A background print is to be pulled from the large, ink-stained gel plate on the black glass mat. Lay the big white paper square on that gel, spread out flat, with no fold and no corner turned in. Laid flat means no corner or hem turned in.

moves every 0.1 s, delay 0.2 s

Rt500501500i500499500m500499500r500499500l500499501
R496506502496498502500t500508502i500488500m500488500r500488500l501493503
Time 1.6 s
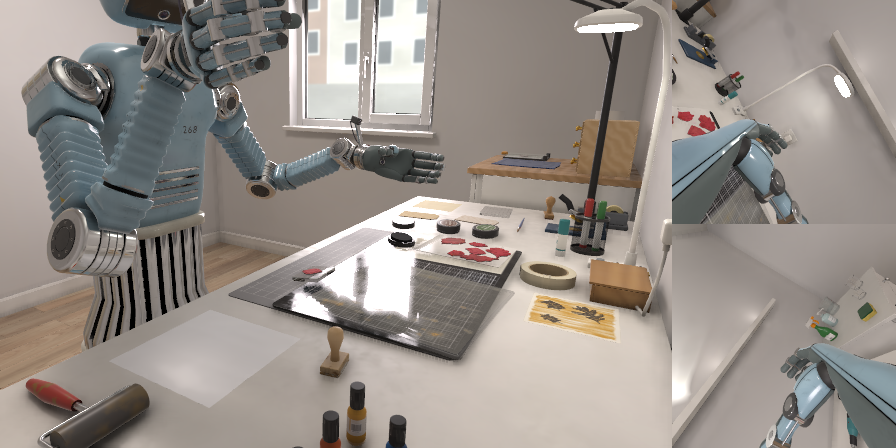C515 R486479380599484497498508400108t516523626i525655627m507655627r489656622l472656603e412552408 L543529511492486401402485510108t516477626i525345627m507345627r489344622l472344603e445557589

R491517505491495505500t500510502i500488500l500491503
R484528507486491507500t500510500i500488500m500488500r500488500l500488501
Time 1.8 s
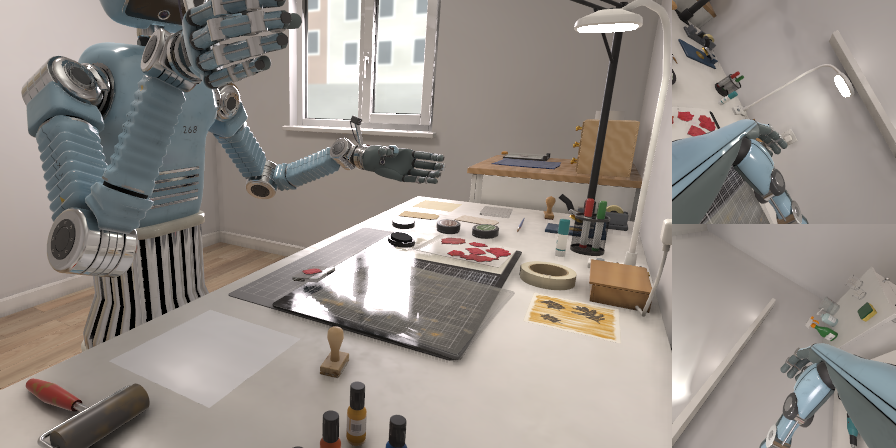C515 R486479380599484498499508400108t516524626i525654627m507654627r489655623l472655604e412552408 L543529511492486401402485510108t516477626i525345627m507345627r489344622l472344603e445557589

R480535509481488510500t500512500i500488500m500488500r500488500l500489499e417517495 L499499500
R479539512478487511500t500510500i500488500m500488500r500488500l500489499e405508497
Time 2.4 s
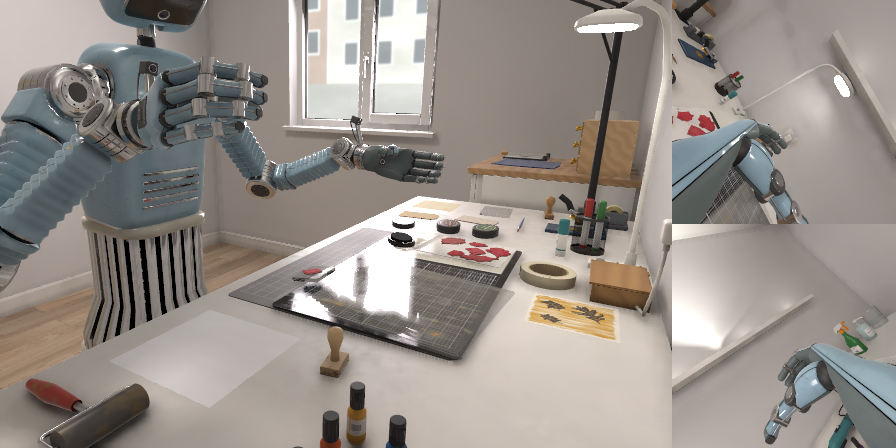C515 R474502387597510523525470408070t516542628i525628627m506629627r489629622l473631606e367559407 L543529511492486401402485510108t516477626i525345627m507345627r489344622l472344603e445557589

R482542512478485512500t500511500i500495500m500495500r500495500l500496500
R483542512478486512500t500512500
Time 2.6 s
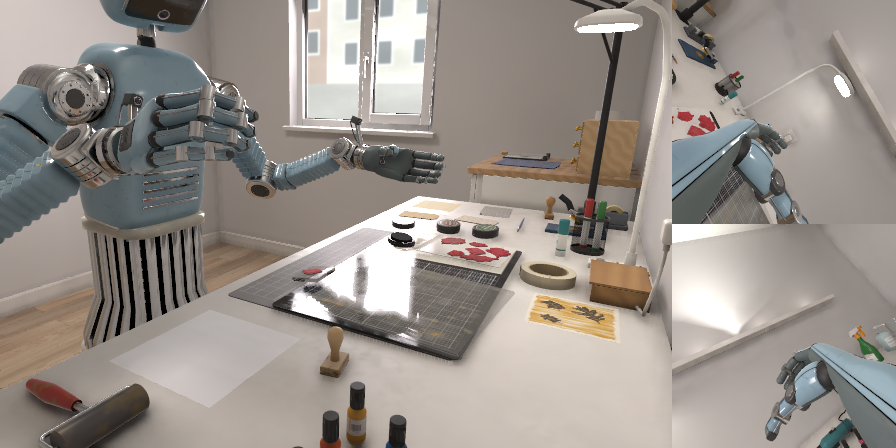C515 R470512390592524530538458418059t516545628i525621627m506621627r489621622l473623606e350554409 L543529511492486401402485510108t516477626i525345627m507345627r489344622l472344603e445557589

R484542512477486512500t500501500i500498500m500499500
R485541512477486512500t500507500i500494499m500496499
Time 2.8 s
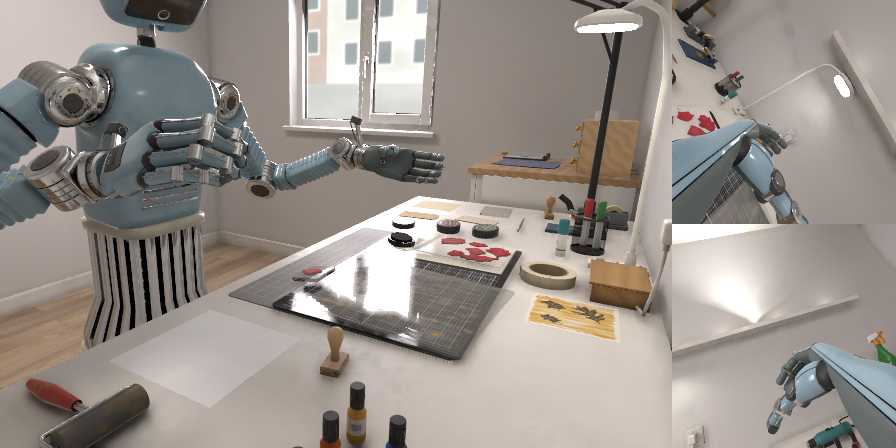C515 R466522393586537535550449430050t516552628i525619627m506619627r489620622l473622606e338548410 L543529510492486401402485510108t516477626i525345627m507345627r489344622l472344603e445557589

R486541511478486513500t500504499i500499500m500499500
R487542511478486513500i500501500
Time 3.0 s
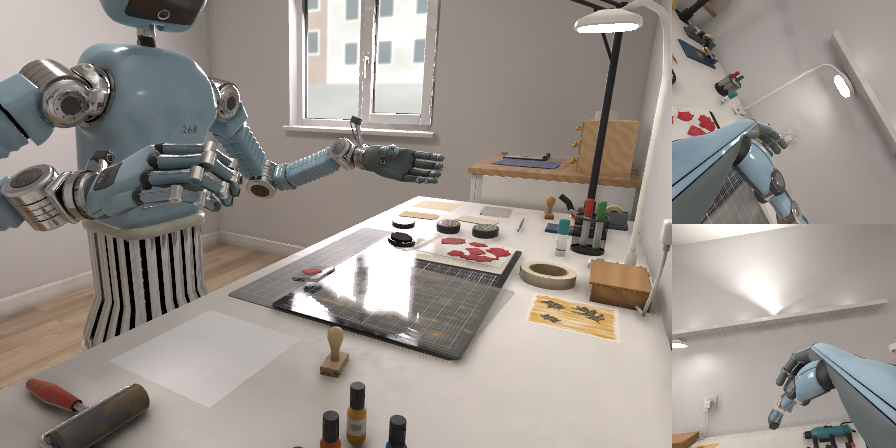C515 R462532396578551536562443446047t516555628i525618627m506618627r489618622l473621606e331541410 L543529511492486401402485510108t516477626i525345627m507345627r489344622l472344603e445557589

R488542511477486512500t500501500i500501501
R489542511477486512500t500501500i500501500m500501500
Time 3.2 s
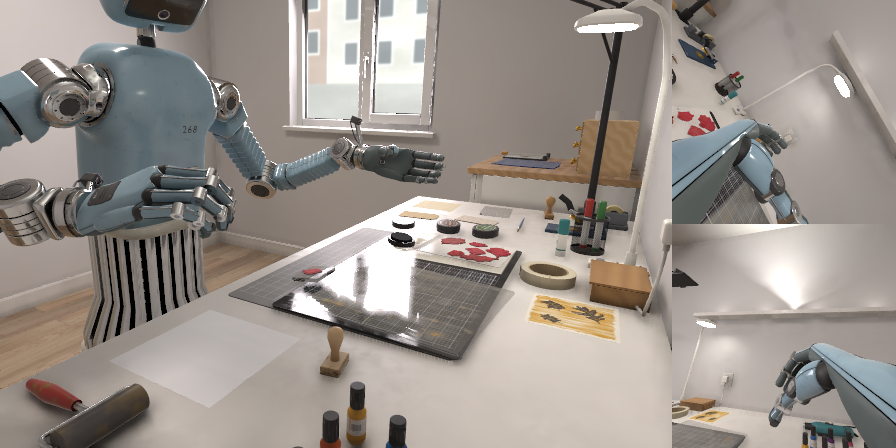C515 R458542399569564534572442463040t516559627i525615627m506617627r489618622l473621606e327534409 L543529510492486401402485510108t516477626i525345627m507345627r489344622l472344603e445557589

R490542511478486512500i500501500e504481486
R490544510479487512500e506485487
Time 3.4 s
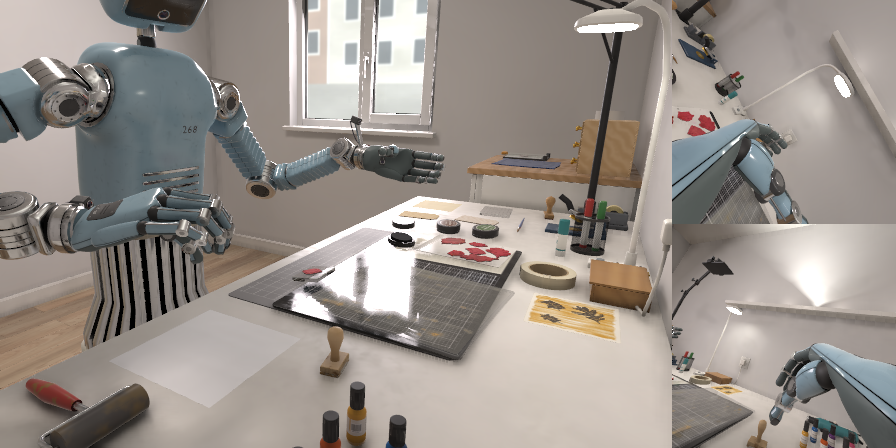C515 R455551401560575528580443481040t516560627i525616627m506617627r489618622l473621606e326529406 L543529510492486401402485510108t516477626i525345627m507345627r489344622l472344603e445557589

R491546509481489511500e508491489
R493542508485491508500
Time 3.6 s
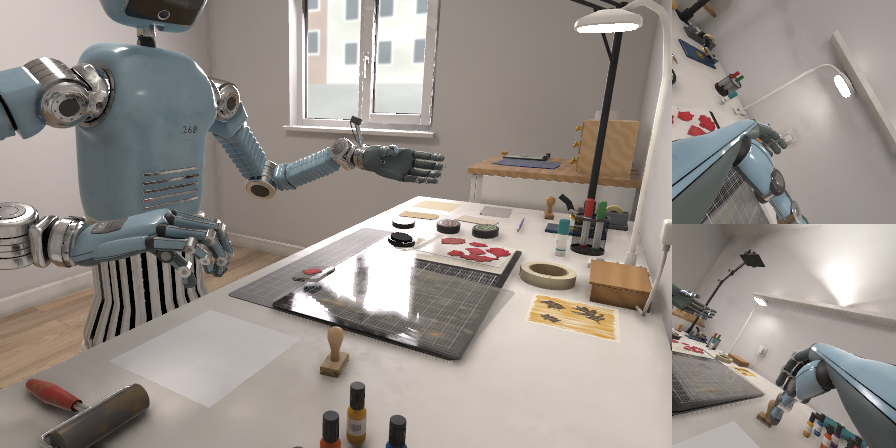C515 R453561403550584521586449499040t516561627i525617627m506618627r489618622l473621606e327526403 L543529510492486401402485510108t516477626i525345627m507345627r489344622l472344603e445557589

R495534505490494506500
R497521503495497503500
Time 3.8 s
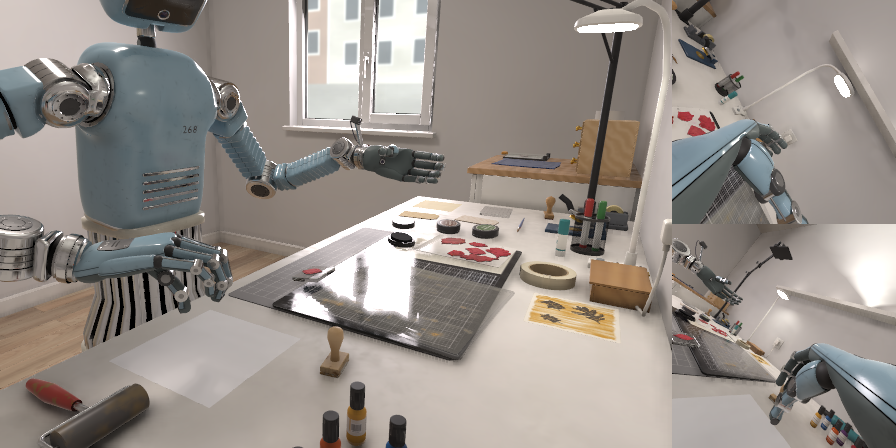C515 R451572404542590513589456513040t516561627i525617627m506618627r489618622l473621606e328524401 L543529510492486401402485510108t516477626i525345627m507345627r489344622l472344603e445557589

R498508501
hold
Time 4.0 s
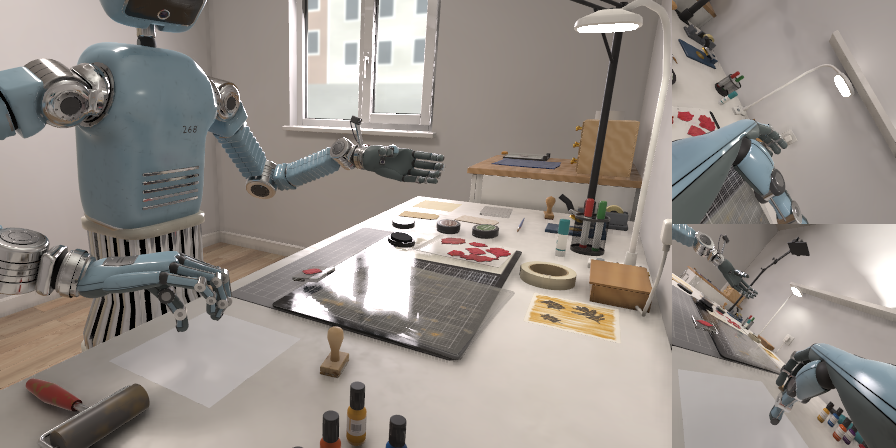C515 R449579405539592509590460519040t516561627i525617627m506618627r489618622l473621606e330525400 L543529510492486401402485510108t516477626i525345627m507345627r489344622l472344603e445557589

R500499500500500501500
hold
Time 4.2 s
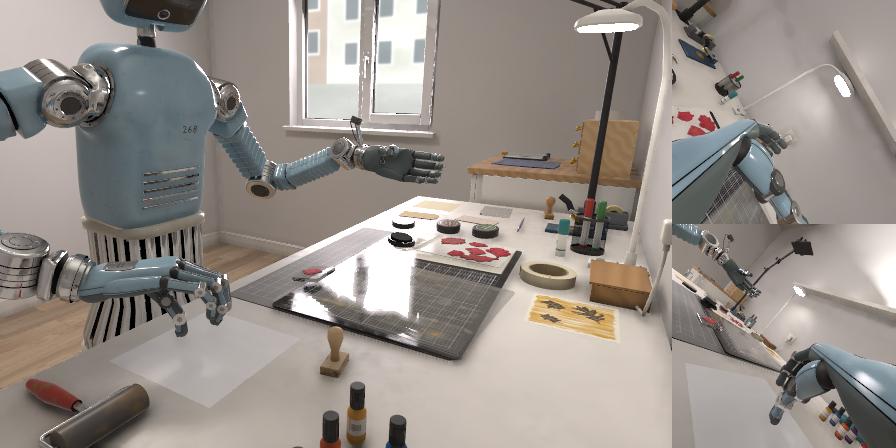C515 R449580405539592508590460519040t516561627i525617627m506618627r489618622l473621606e330526401 L543529510492486401402485510108t516477626i525345627m507345627r489344622l472344603e445557589

hold
R500500500
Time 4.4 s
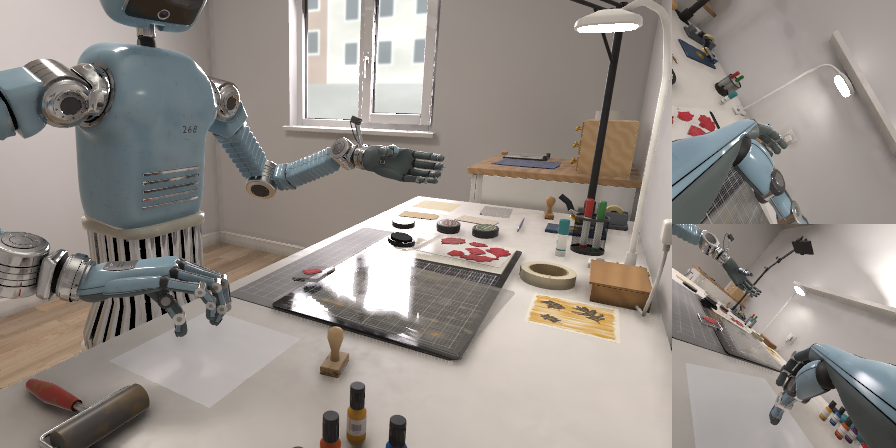C515 R449580405538592508590461519040t516561627i525617627m506618627r489618622l473621606e330525400 L543529510492486401402485510108t516477626i525345627m507345627r489344622l472344603e445557589

R500501500
R500504500
R500505500
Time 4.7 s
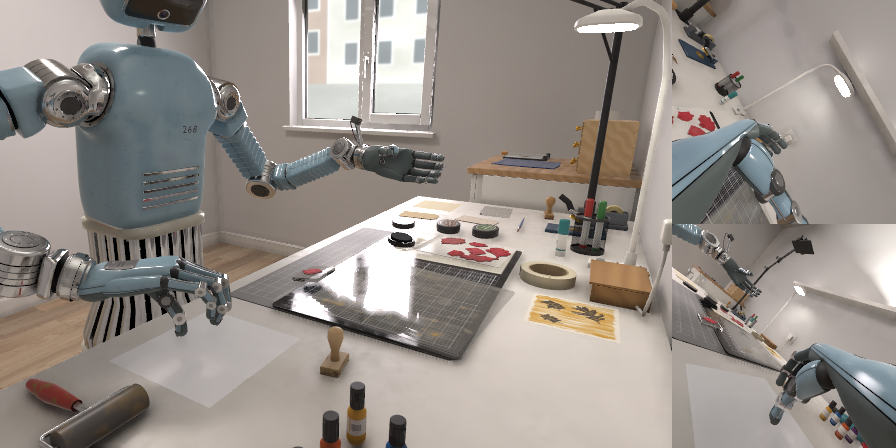C515 R449580405538592508590461519040t516561627i525617627m506618627r489618622l473621606e330525400 L543529510492486401402485510108t516477626i525345627m507345627r489344622l472344603e445557589

R499505501
R499505501
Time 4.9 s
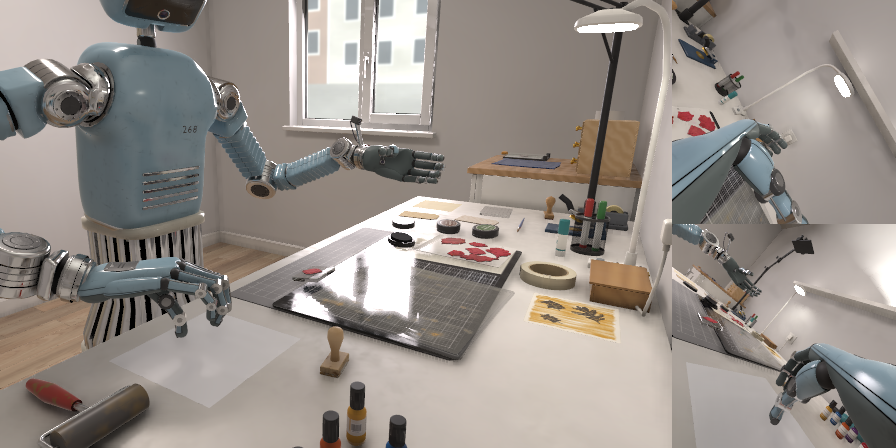C515 R449581405538592508590461519040t516561627i525617627m506618627r489618622l473621606e331526400 L543529510492486401402485510108t516477626i525345627m507345627r489344622l472344603e445557589

R499506501
R500506500
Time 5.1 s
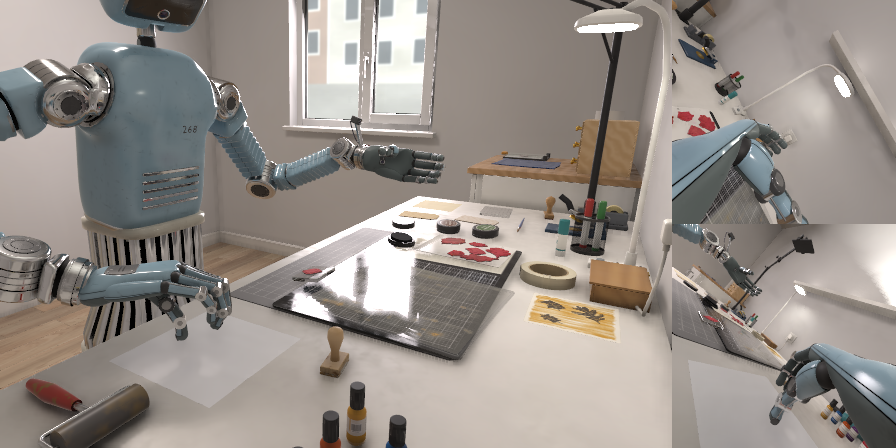C515 R449582405538592508590461519040t516561627i525617627m506618627r489618622l473621606e331527401 L543529510492486401402485510108t516477626i525345627m507345627r489344622l472344603e445557589

R500506500
R500505500500500499500
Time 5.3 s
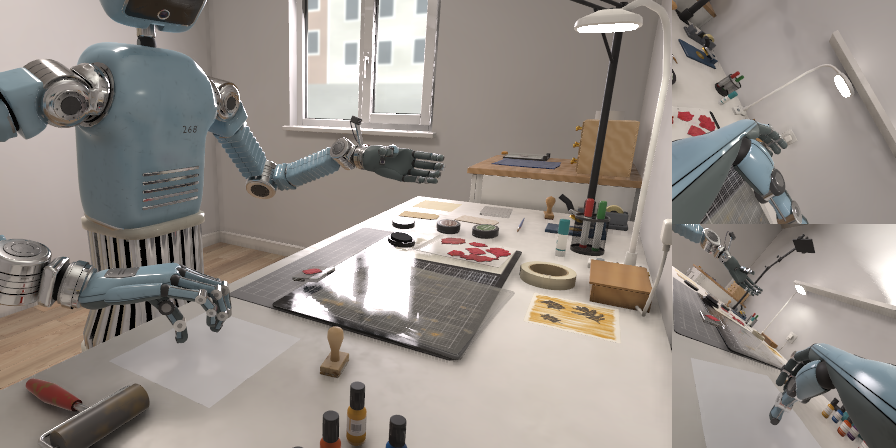C515 R449583406538592508590461519040t516561627i525617627m506618627r489618622l473621606e331528401 L543529510492486401402485510108t516477626i525345627m507345627r489344622l472344603e445557589

R500505500
R500505500
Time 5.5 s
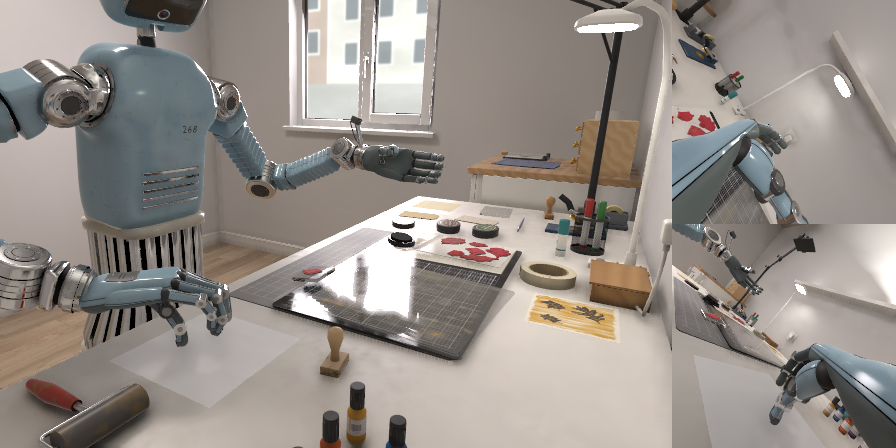C515 R449584405538592508590461519040t516561627i525617627m506618627r489618622l473621606e331529402 L543529510492486401402485510108t516477626i525345627m507345627r489344622l472344603e445557589

R500506500
R500506500
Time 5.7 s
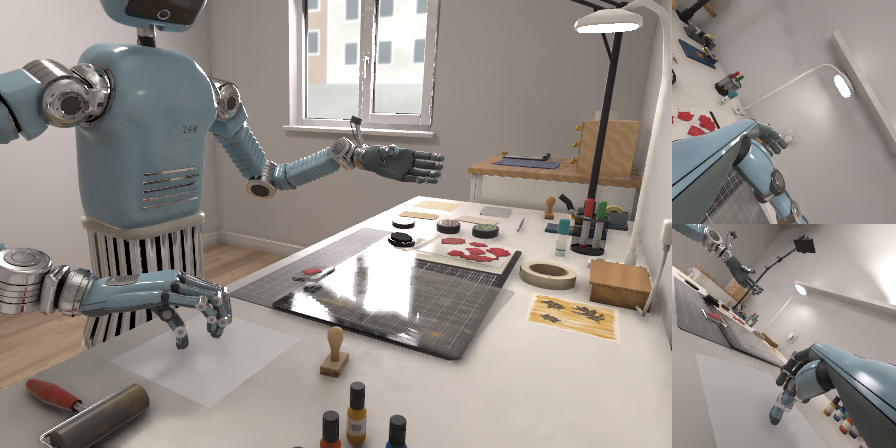C515 R449585406539592508590460519040t516561627i525617627m506618627r489618622l473621606e331530403 L543529510492486401402485510108t516477626i525345627m507345627r489344622l472344603e445557589

R500505500
R500500500
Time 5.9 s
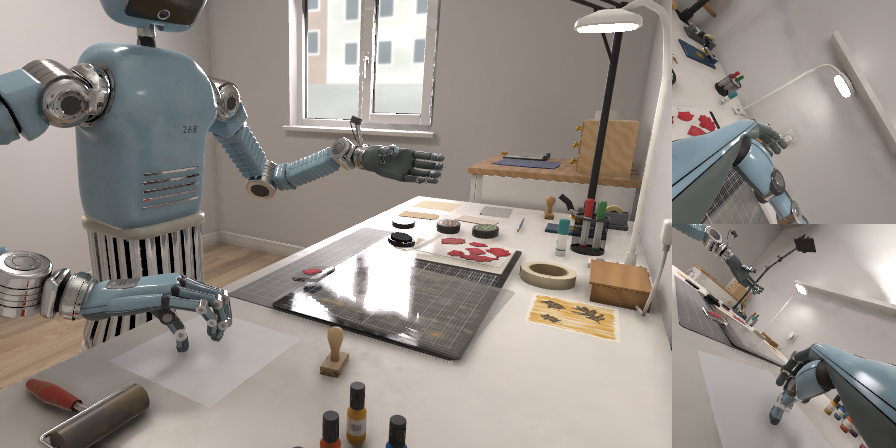C515 R449587405539592508590460519040t516561627i525617627m506618627r489618622l473621606e331531403 L543529510492486401402485510108t516477626i525345627m507345627r489344622l472344603e445557589

Rt500499500
hold
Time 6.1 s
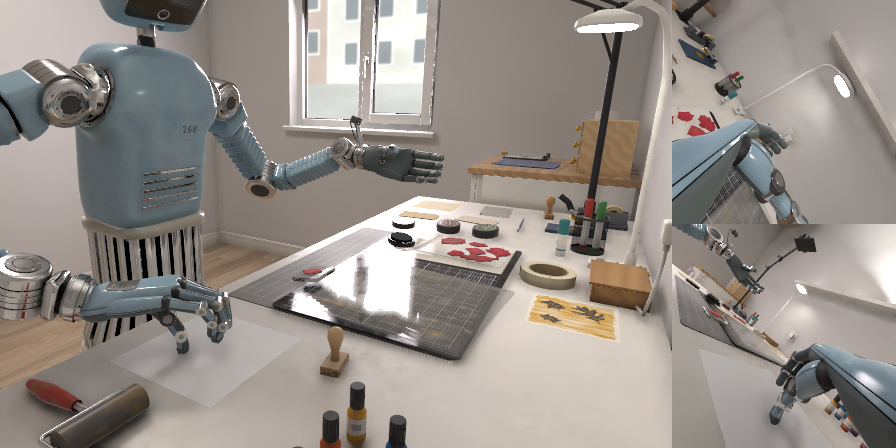C515 R449587405539592508590460519040t516561627i525617627m506618627r489618622l473621606e331532403 L543529511492486401402485510108t516477626i525345627m507345627r489344622l472344603e445557589

hold
hold
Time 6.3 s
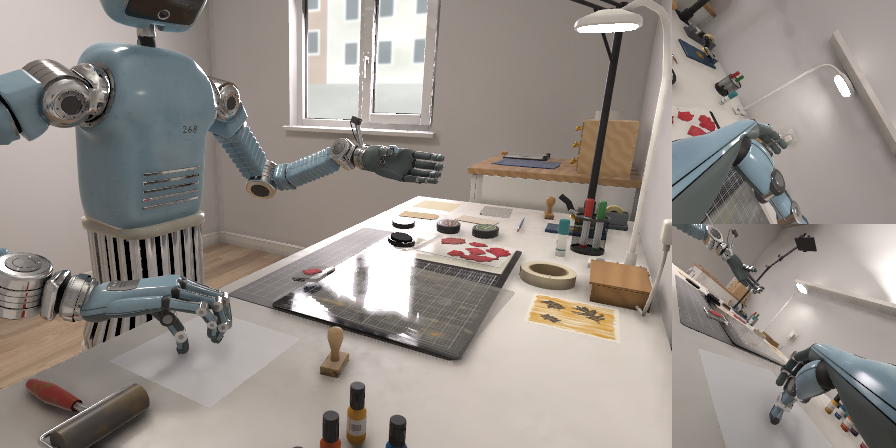C515 R449587405539592508590461519040t516561627i525617627m506618627r489618622l473621606e331531403 L543529510492486401402485510108t516477626i525345627m507345627r489344622l472344603e445557589

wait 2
R499503501
R498505502
R493507504t500499500
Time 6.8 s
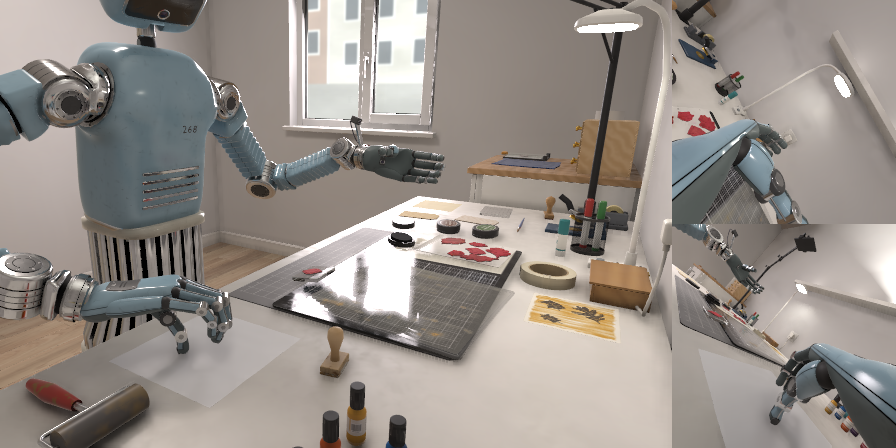C515 R449587405539592508590460519040t516561627i525617627m506618627r489618622l473621606e331532403 L543529510492486401402485510108t516477626i525345627m507345627r489344622l472344603e445557589

R487506508
R479505512t501496500
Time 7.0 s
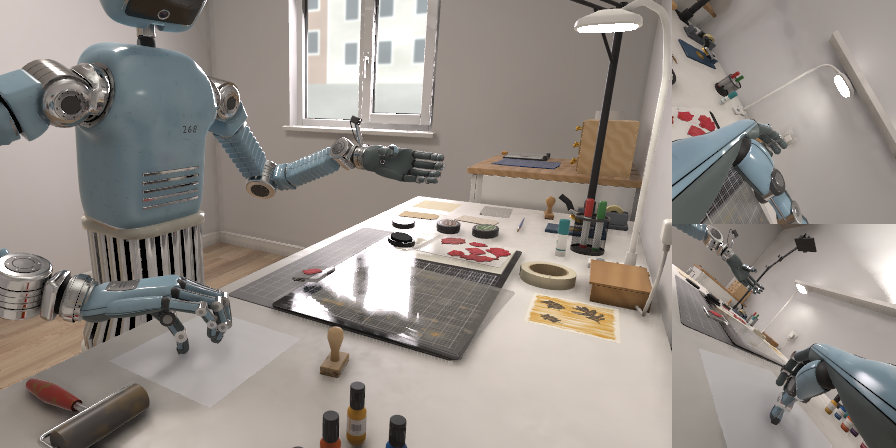C515 R449587406539592508590460519039t516562627i525617627m506618627r489618622l473621606e331532403 L543529511492486401402485510108t516477626i525345627m507345627r489344622l472344603e445557589

R474504514t501494501
R473504515
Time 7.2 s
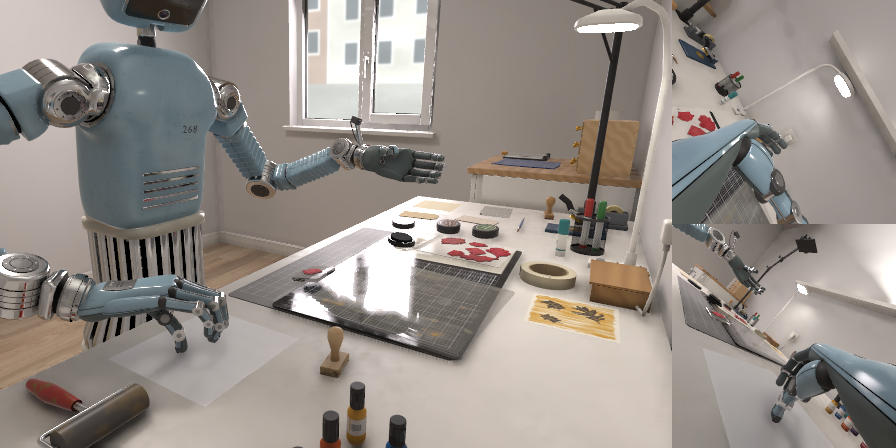C515 R447588407539592508590461520037t515564627i525617627m506618627r489618622l473621606e329531405 L543529511492486401402485510108t516477626i525345627m507345627r489344622l472344603e445557589

R473504515t502493501
R473505515
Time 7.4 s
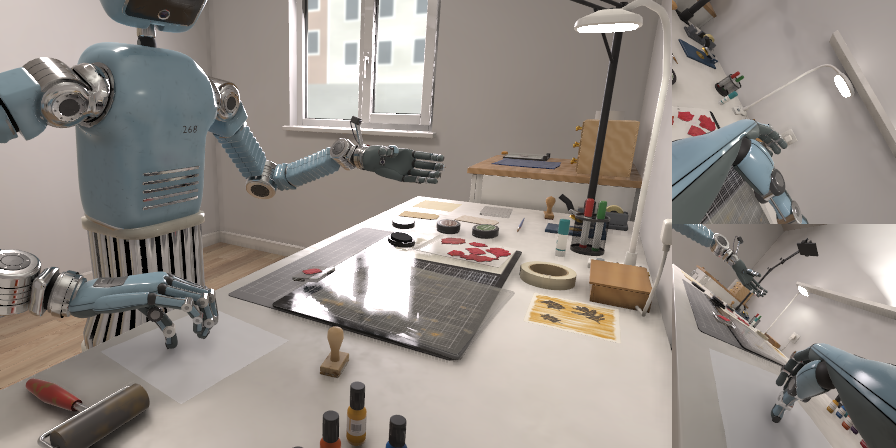C515 R441588410539592508590461520037t515564627i525617627m506618627r489618622l473621606e324530408 L543529511492486401402485510108t516477626i525345627m507345627r489344622l472344603e445557589

R474505515t502493500
R478505512
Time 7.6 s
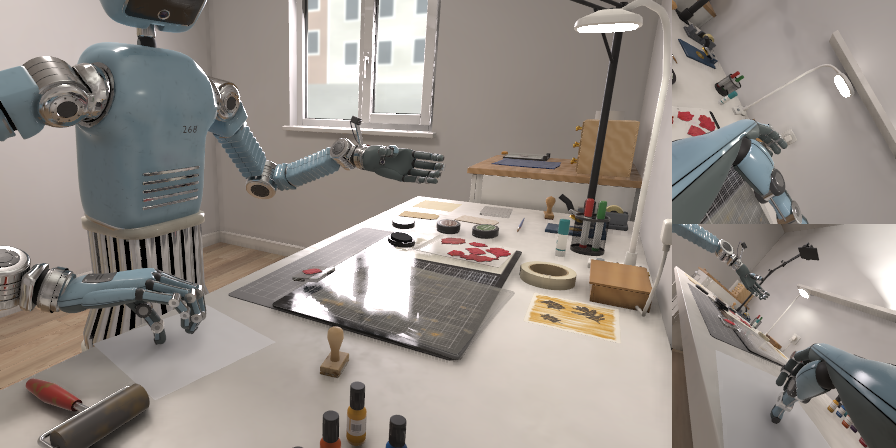C515 R436587413539592508590460519038t515563627i525617627m506618627r489618622l473621606e320529413 L543529511492486401402485510108t516477626i525345627m507345627r489344622l472344603e445557589

R483505509t501493500
hold
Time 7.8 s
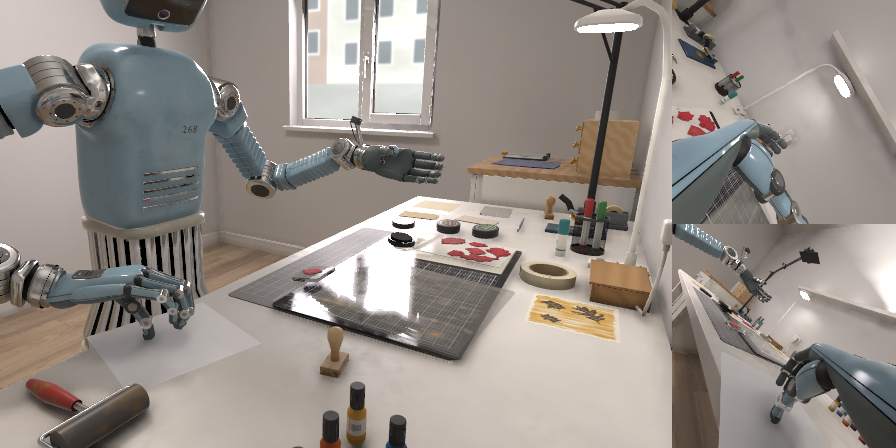C515 R431587416539592508590460520039t516562627i525617627m506618627r489618622l473621606e316527417 L543529511492486401402485510108t516477626i525345627m507345627r489344622l472344603e445557589

R496505501
hold
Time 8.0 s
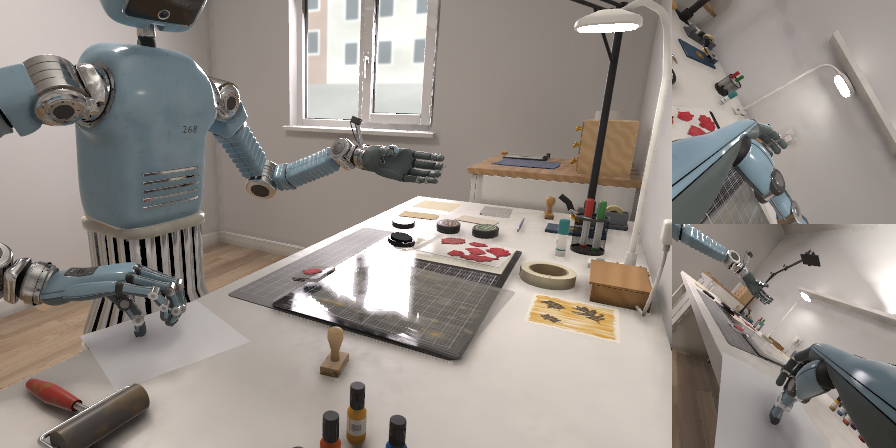C515 R427587418539592508590461520040t516561627i525617627m506618627r489618622l473621606e313526420 L543529511492486401402485510108t516477626i525345627m507345627r489344622l472344603e445557589

Rt501493500
R499505500500500500500
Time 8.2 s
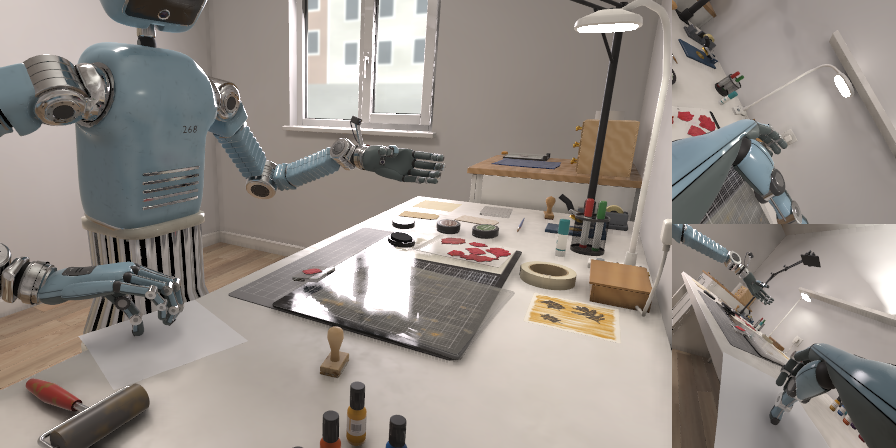C515 R426587419539592508590461520040t516561627i525617627m506618627r489618622l473621606e313526421 L543529511492486401402485510108t516477626i525345627m507345627r489344622l472344603e445557589

R499504499500498500500
R500504498500496500500
R500504497500495500500
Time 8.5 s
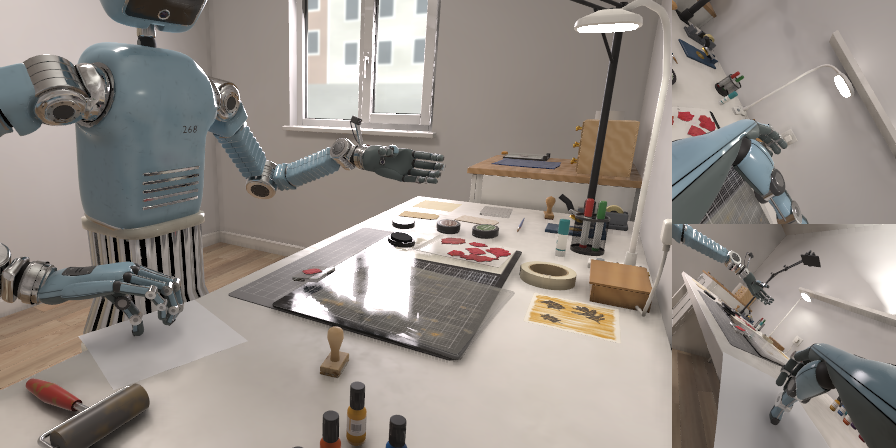C515 R426587419538592508590461520040t516561627i525617627m506618627r489618622l473621606e313526420 L543529511492486401402485510108t516477626i525345627m507345627r489344622l472344603e445557589

R500504496500494500500
R501504496500494499500
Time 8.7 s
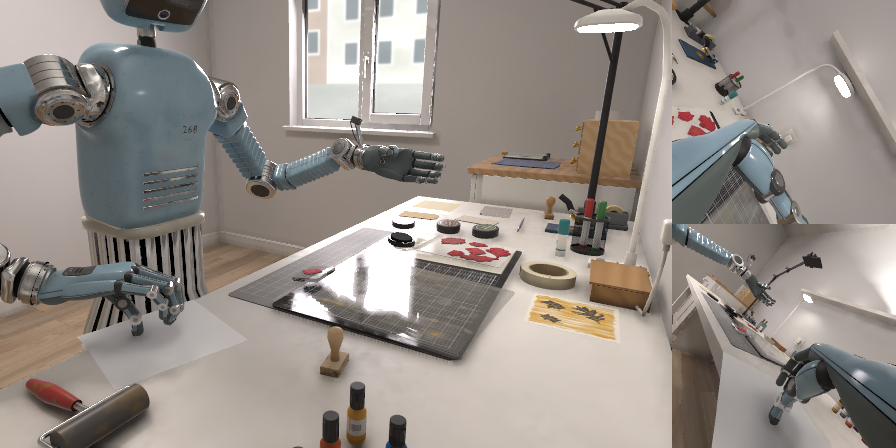C515 R427587419538592509589461523041t517560627i525617627m506618627r489618622l473621606e314525419 L543529511492486401402485510108t516477626i525345627m507345627r489344622l472344603e445557589

R501504496500495499500t498495499
Rt497496499
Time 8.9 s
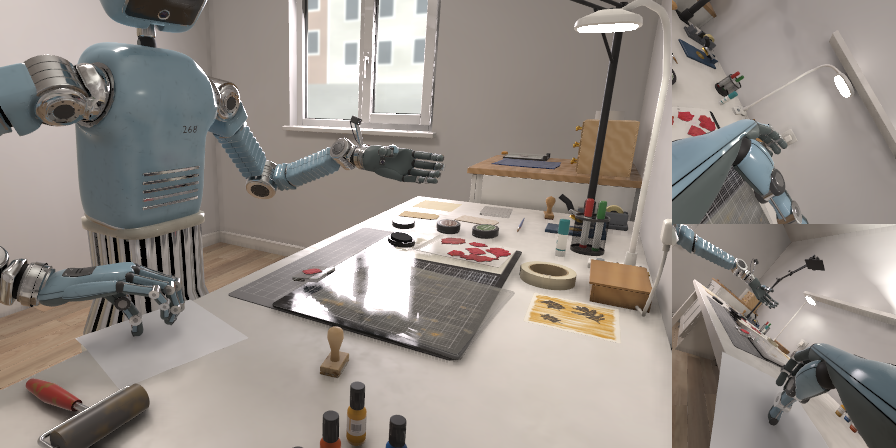C515 R427587418537592511588461527042t518559627i525617627m506618627r489618622l473621606e315525416 L543529511492486401402485510108t516477626i525345627m507345627r489344622l472344603e445557589

Rt497496499
Rt497496499
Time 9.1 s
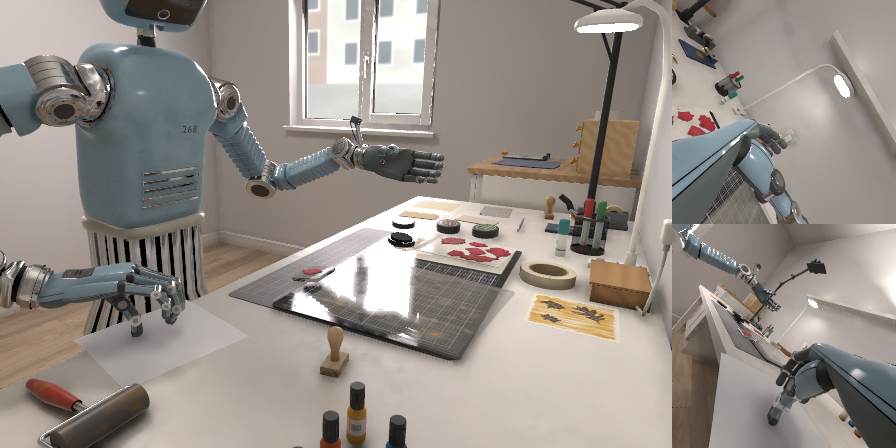C515 R427587418537592513587461530042t519559627i525617627m506618627r489618622l473621606e316525415 L543529511492486401402485510108t516477626i525345627m507345627r489344622l472344603e445557589

hold
R499498499t497496499
R497492499500501498500
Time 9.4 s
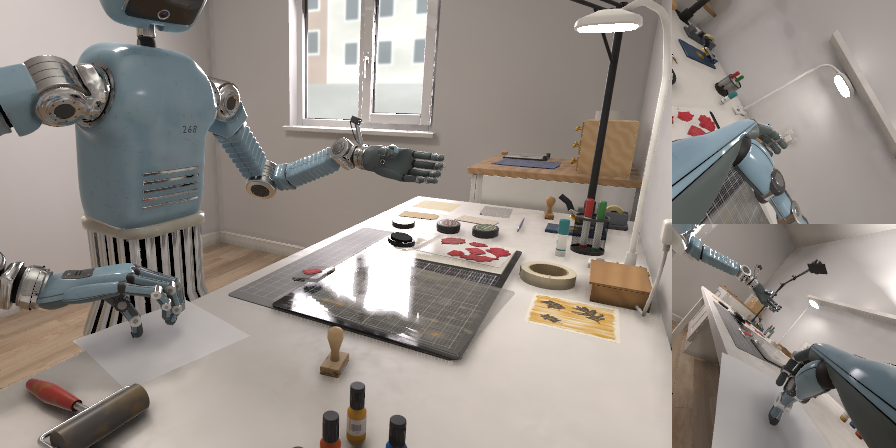C515 R427587418537592513587461530041t517560627i525617627m506618627r489618622l473621606e316525415 L543529511492486401402485510108t516477626i525345627m507345627r489344622l472344603e445557589

R491488498501501495500t499498500
R477492496502503491500t501500500
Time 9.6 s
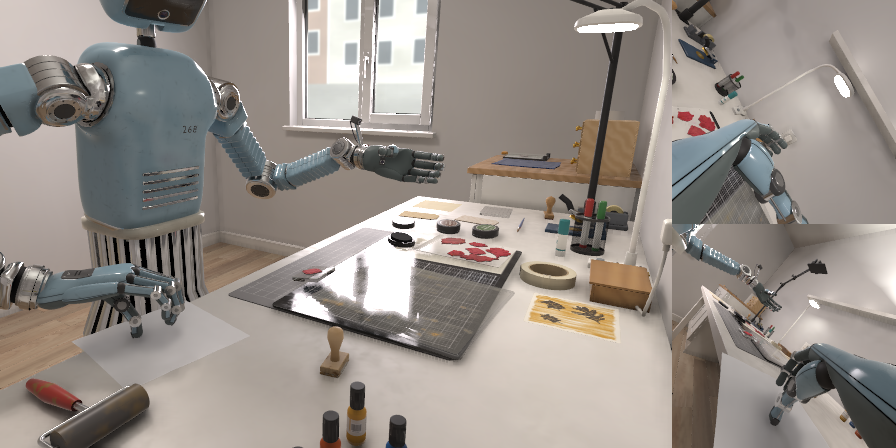C515 R426587418537592513587461530041t516560627i525617627m506618627r489618622l473621606e316524415 L543529510492486401402485510108t516477626i525345627m507345627r489344622l472344603e445557589

R465497494504505487500t501501500
R459500494504506485500
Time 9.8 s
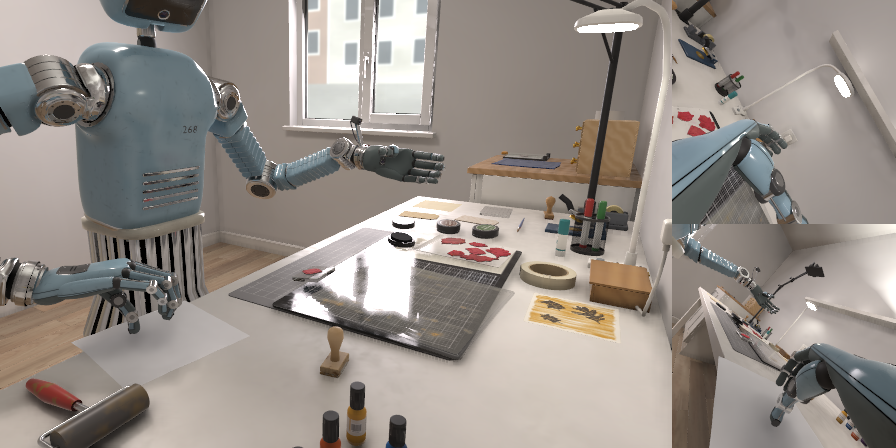C515 R425584417540591513586458529041t515559627i525617627m506618627r489618622l473621606e314524417 L543529511492486401402485510108t516477626i525345627m507345627r489344622l472344603e445557589

R459502494503506484500 L500500500
R460503494504506484500
